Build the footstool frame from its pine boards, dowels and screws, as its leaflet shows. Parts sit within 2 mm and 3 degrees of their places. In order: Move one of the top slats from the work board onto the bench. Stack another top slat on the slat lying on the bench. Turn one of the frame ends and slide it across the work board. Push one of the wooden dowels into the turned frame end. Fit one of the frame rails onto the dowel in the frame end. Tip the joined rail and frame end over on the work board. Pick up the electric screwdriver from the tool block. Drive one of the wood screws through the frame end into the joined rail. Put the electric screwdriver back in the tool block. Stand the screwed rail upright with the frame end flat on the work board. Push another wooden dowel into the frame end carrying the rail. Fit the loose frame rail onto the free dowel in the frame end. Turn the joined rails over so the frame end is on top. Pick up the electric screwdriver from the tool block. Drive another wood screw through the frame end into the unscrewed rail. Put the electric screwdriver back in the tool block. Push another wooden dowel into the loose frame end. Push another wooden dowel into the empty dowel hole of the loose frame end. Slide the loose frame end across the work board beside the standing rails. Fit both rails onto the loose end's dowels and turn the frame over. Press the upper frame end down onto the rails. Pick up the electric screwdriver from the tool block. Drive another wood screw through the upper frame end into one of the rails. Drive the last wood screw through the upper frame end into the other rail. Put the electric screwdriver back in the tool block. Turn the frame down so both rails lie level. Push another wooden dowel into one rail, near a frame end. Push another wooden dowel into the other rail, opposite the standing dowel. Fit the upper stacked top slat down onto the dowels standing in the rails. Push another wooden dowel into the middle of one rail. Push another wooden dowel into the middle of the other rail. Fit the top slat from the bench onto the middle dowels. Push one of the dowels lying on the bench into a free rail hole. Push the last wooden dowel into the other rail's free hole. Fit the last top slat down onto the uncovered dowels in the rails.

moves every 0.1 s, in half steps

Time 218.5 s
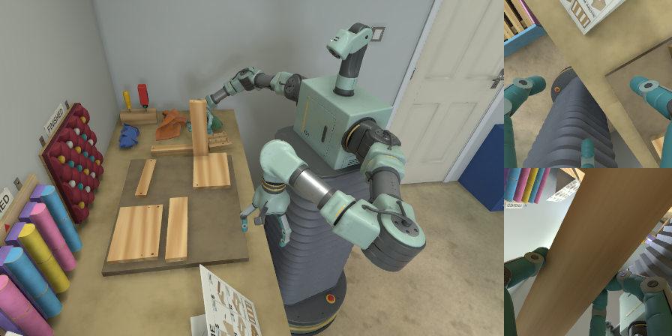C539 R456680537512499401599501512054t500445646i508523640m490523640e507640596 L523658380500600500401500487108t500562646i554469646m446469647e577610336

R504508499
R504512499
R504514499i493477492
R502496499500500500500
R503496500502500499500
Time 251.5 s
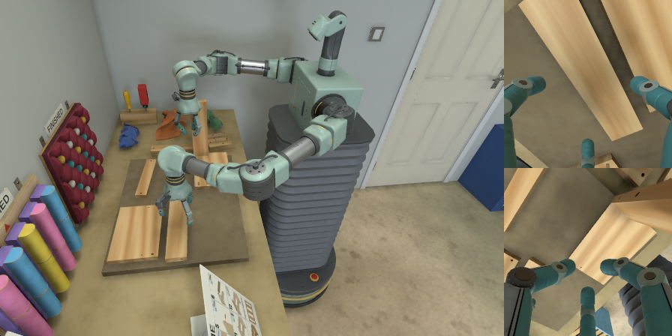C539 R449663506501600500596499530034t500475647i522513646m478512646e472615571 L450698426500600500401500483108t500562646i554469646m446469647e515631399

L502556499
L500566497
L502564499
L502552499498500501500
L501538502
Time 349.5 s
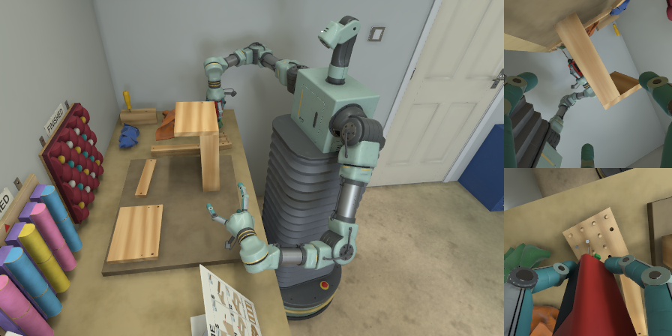C539 R468682580506600503443506418038t500477646i526515646m476513646e515620627 L494683427462504593407499462128t500572646i562464647m438463647e583692392

R504502499
R504504499
R502504499
R502504499
R502502499
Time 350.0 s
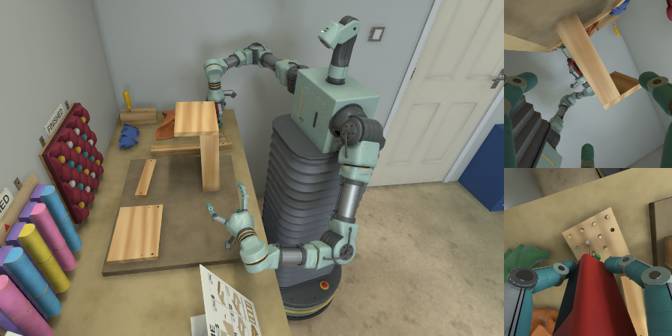C539 R468684580506600503442506418038t500477646i526515646m476513646e515620627 L494683427462504593407499462128t500572646i562464647m438463647e583692392

R504502499
hold
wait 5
R503496498
R503498498
hold
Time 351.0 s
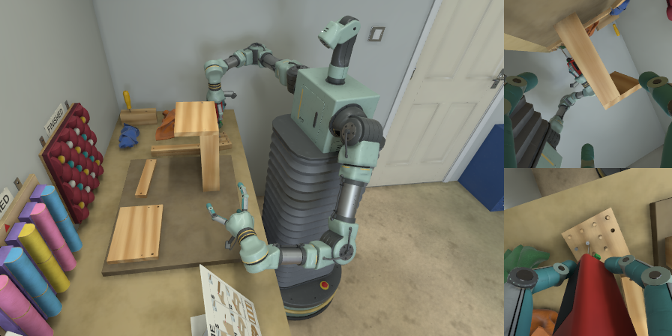C539 R468685580506600503442506418038t500477646i526515646m476513646e515620627 L494683427462504593407499462128t500572646i562464647m438463647e583692392

R502500499
hold
R503500500
R504498499
hold
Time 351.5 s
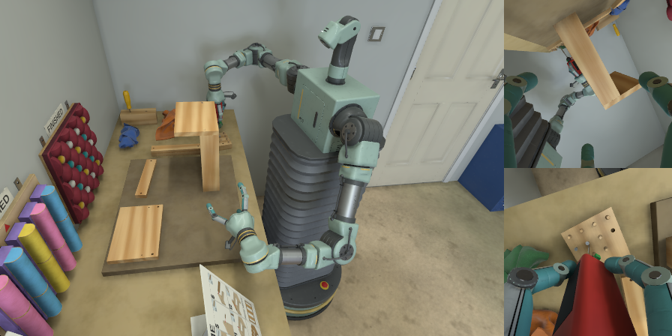C539 R468686580506600503443506418038t500477646i526515646m476513646e515620627 L494683427462503593407499462128t500572646i562464647m438463647e583692392

hold
hold
hold
R502496499
hold
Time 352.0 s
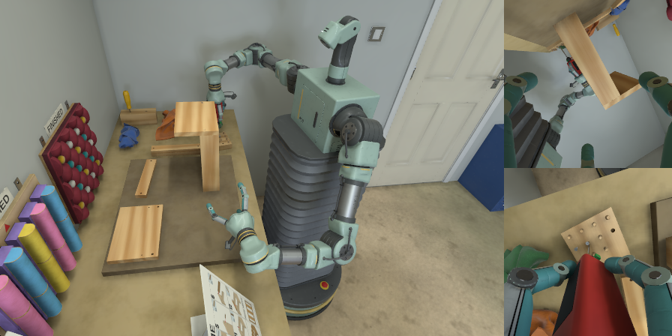C539 R468686580506600503442506418038t500477646i526515646m476513646e515620627 L494683427462503593407499462128t500572646i562464647m438463647e583692392

hold
hold
hold
R502494499
hold
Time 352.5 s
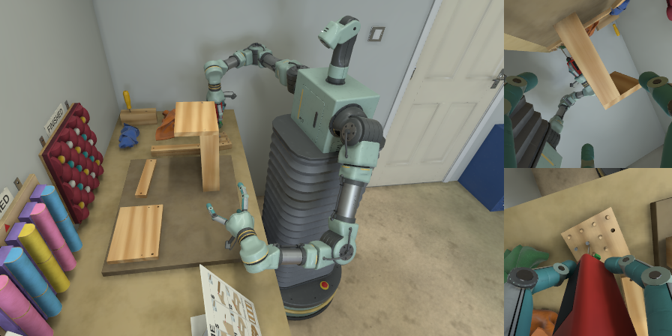C539 R468686580506600503442506418038t500477646i526515646m476513646e515620626 L494683427462504593407499462128t500572646i562464647m438463647e583692392

R502492499
R503490500
R504490499
hold
R505494496
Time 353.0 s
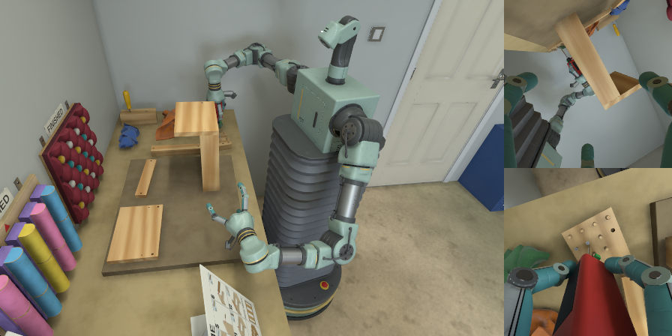C539 R468685580506600503442506418038t500477646i526515646m476513646e515620627 L494683427462504593407499462128t500572646i562464647m438463647e583692392

R504494495
hold
hold
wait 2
R504496499
R504498499
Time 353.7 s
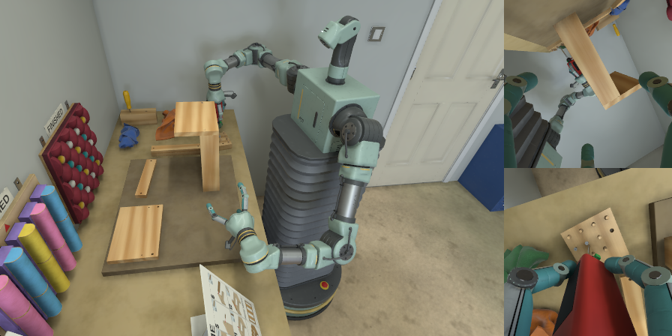C539 R468685579506600503442506418038t500477646i526515646m476513646e515620626 L494683427462504593407499462128t500572646i562464647m438463647e583692392

hold
R504498499
R504498499
R504500499
hold
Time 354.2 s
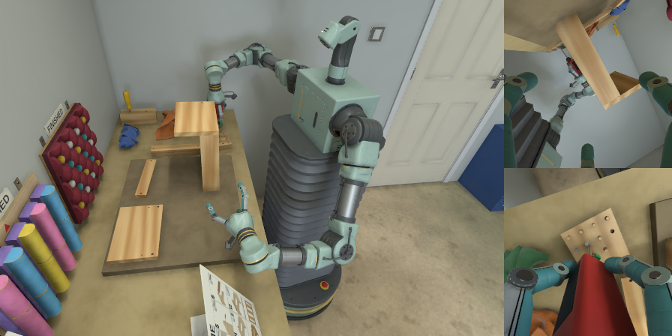C539 R468686579506600503442506418038t500477646i526515646m476513646e515620627 L494683427462504593407499462128t500572646i562464647m438463647e583692392

R502500499
hold
hold
R503498500
hold
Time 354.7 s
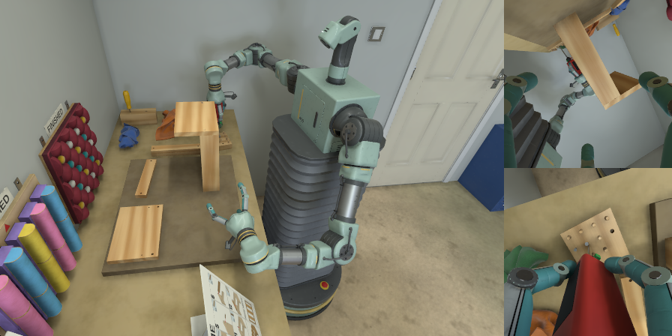C539 R468686579506600503443506418038t500477646i526515646m476513646e515620626 L494683426462503593407499462128t500572646i562464647m438463647e583692392

R503498500
hold
hold
hold
R503496498
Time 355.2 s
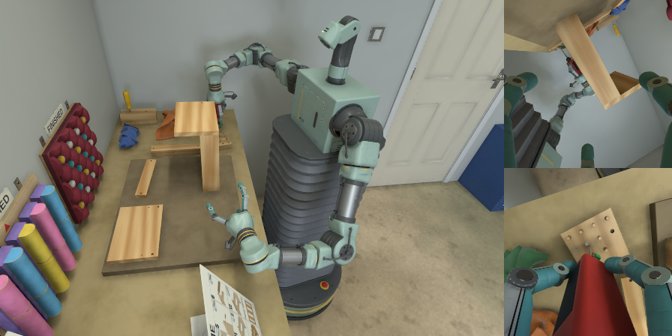C539 R468686579506600503443506418038t500477646i526515646m476513646e515620627 L494683427462503593407499462128t500572646i562464647m438463647e583692392

hold
R502494499
R503492500
hold
R502492499
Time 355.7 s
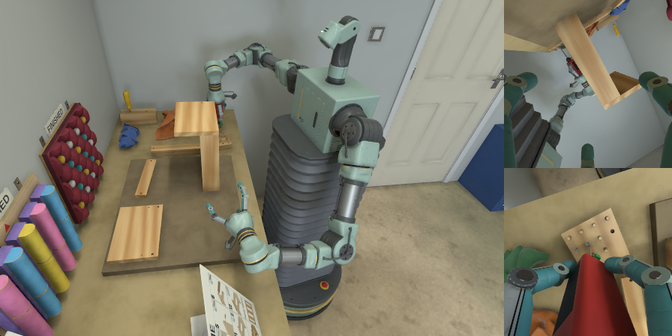C539 R468686579507600503442506418038t500477646i526515646m476513646e515620627 L494683427462504593407499462128t500572646i562464647m438463647e583692392

hold
R499494498
hold
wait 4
R503496498
R503498498
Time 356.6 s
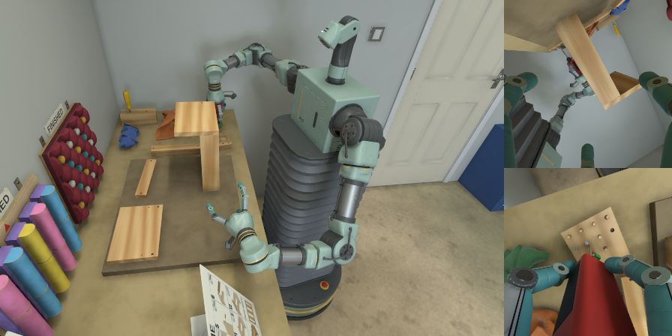C539 R468685579506600503442506418038t500477646i526515646m476513646e515620626 L494683427462504593407499462128t500572646i562464647m438463647e583692392

R503500498
hold
R503500500
hold
R503498500
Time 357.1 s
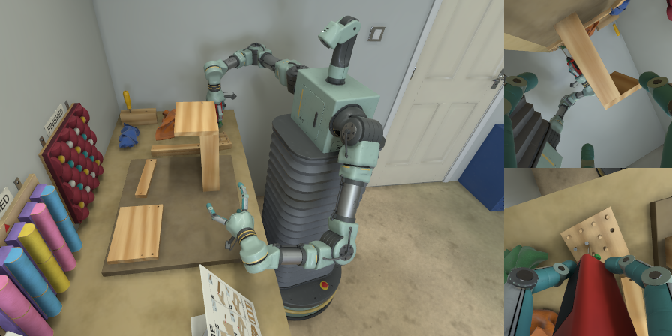C539 R468686579506600503443506418038t500477646i526515646m476513646e515620626 L494683427462503593407499462128t500572646i562464647m438463647e583692392

hold
hold
hold
hold
hold
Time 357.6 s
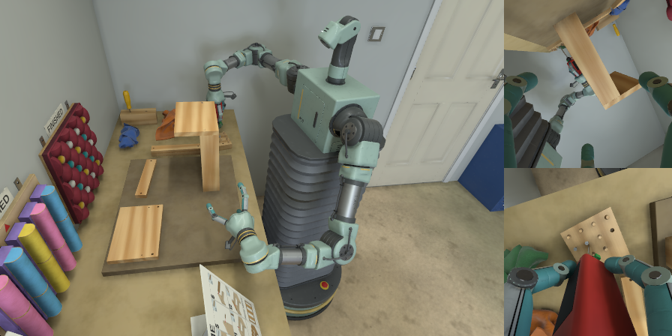C539 R468686579506600503442506418038t500477646i526515646m476513646e515620626 L494683426462503593407499462128t500572646i562464647m438463647e583692392

hold
hold
hold
R503496500
hold
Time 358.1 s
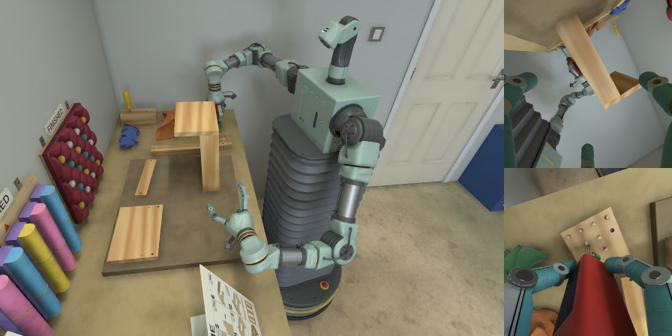C539 R468686579506600503442506418038t500477646i526515646m476513646e515620626 L494683427462503593407499462128t500572646i562464647m438463647e583692392

R502494499
R503492498
R502492499
R503492500
R501492502
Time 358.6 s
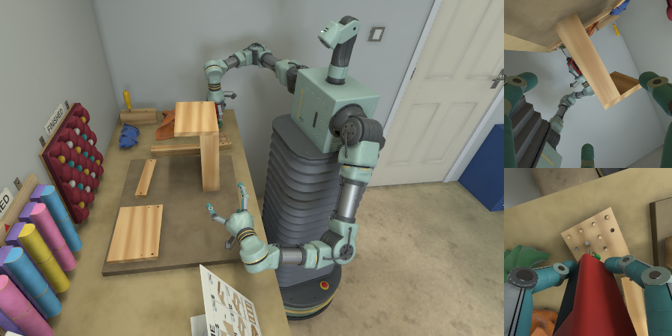C539 R468686580507600503442506418038t500477646i526515646m476513646e515620626 L494683427462504593407499462128t500572646i562464647m438463647e583692392

hold
R501494502
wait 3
R503496498
hold
R505498496
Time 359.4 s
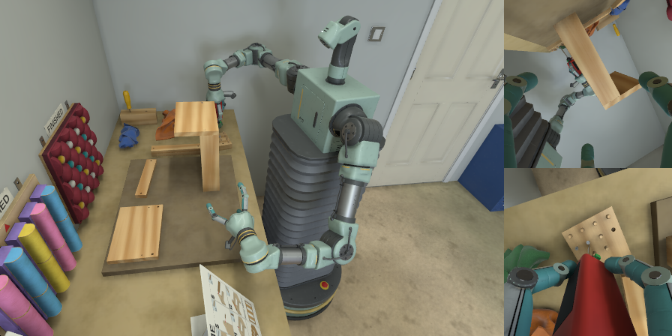C539 R468685580506600503442506418038t500477646i526515646m476513646e515620627 L494683427462504593407499462128t500572646i562464647m438463647e583692392

R505500496
hold
R503500498
hold
hold
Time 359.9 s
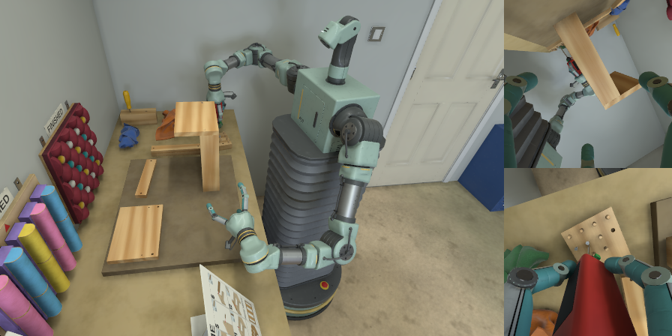C539 R468686580506600503443506418038t500477646i526515646m476513646e515620626 L494683427462504593407499462128t500572646i562464647m438463647e583692392

R503498500
hold
hold
hold
hold
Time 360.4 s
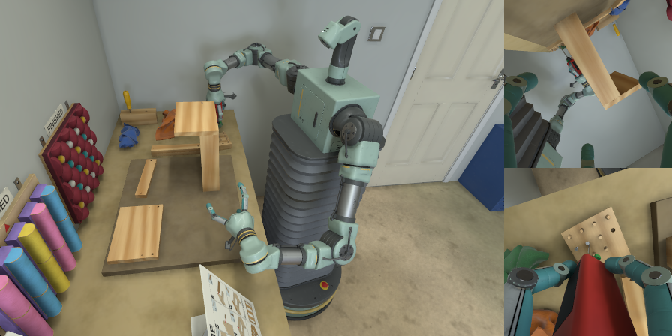C539 R468686580506600503443506418038t500477646i526515646m476513646e515620627 L494683426462503593407499462128t500572646i562464647m438463647e583692392

hold
hold
R502496499
hold
R502494499
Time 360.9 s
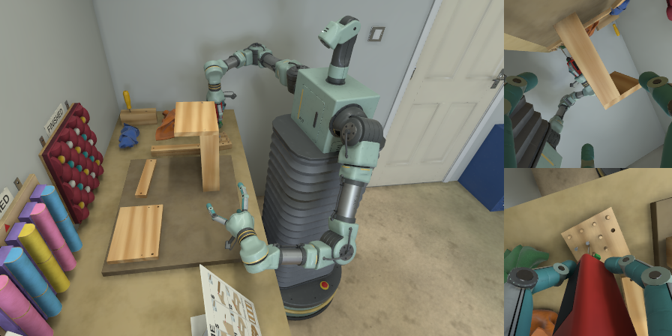C539 R468686580506600503442506418038t500477646i526515646m476513646e515620626 L494683427462503593407499462128t500572646i562464647m438463647e583692392

hold
R502492499
R504490499
hold
hold
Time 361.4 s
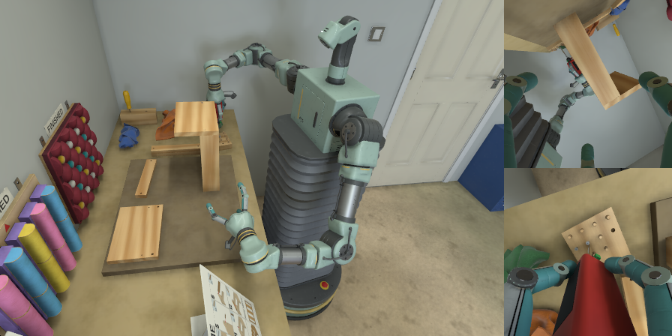C539 R468685580507600503442506418038t500477646i526515646m476513646e515620627 L494683427462504593407499462128t500572646i562464647m438463647e583692392

R503494500
hold
hold
R502496499
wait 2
R503496498
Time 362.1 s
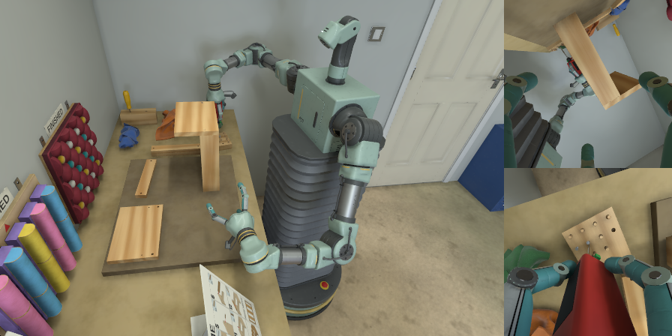C539 R468685580506600503442506418038t500477646i526515646m476513646e515620627 L494683427462504593407499462128t500572646i562464647m438463647e583692392

R504498499
R504500499
R504500499
hold
R503500498
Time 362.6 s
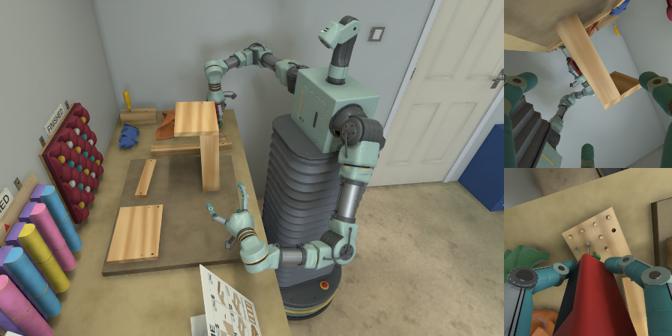C539 R468686580506600503442506418038t500477646i526515646m476513646e515620627 L494683427462504593407499462128t500572646i562464647m438463647e583692392

hold
R502498499
hold
R503498500
hold
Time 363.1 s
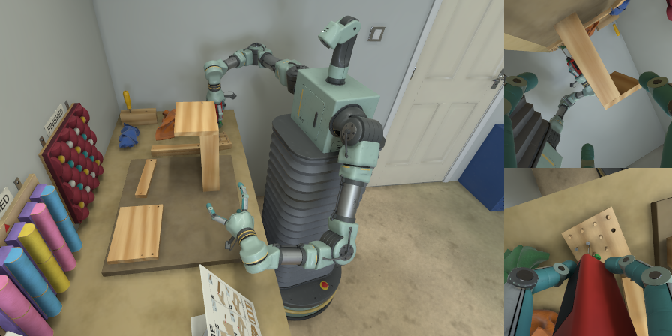C539 R468686580506600503443506418038t500477646i526515646m476513646e515620627 L494683426462503593407499462128t500572646i562464647m438463647e583692392

hold
hold
hold
hold
R502496499
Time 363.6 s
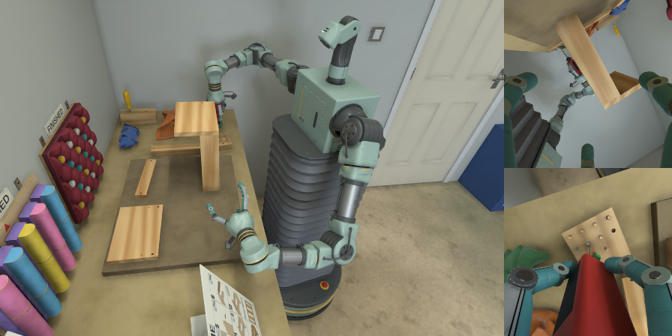C539 R468686580506600503443506418038t500477646i526515646m476513646e515620627 L494683427462503593407499462128t500572646i562464647m438463647e583692392

R502494499
hold
R502492499
hold
R504490499
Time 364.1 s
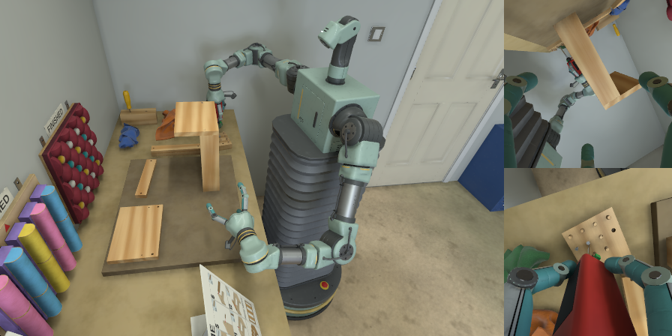C539 R468686580507600503442506418038t500477646i526515646m476513646e515620627 L494683427462504593407499462128t500572646i562464647m438463647e583692392

hold
hold
hold
hold
hold
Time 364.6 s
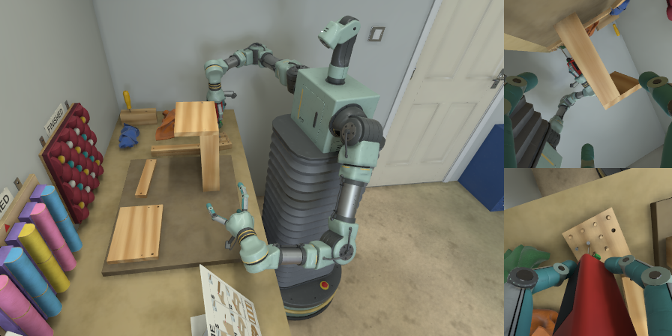C539 R468685580506600503442506418038t500477646i526515646m476513646e515620627 L494683427462504593407499462128t500572646i562464647m438463647e583692392

hold
R504496499
R504498499
hold
R506500498
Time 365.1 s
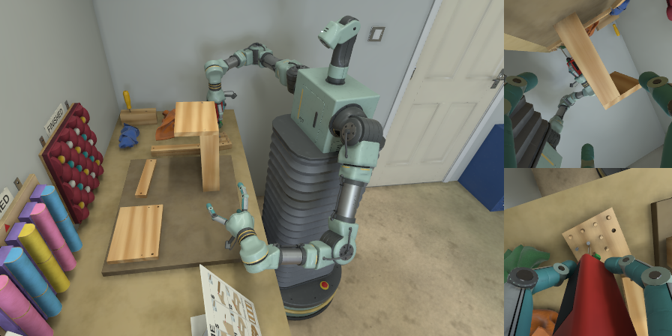C539 R468686580506600503442506418038t500477646i526515646m476513646e516620627 L494683427462504593407499462128t500572646i562464647m438463647e583692392

hold
R503500498
R503500498
hold
hold
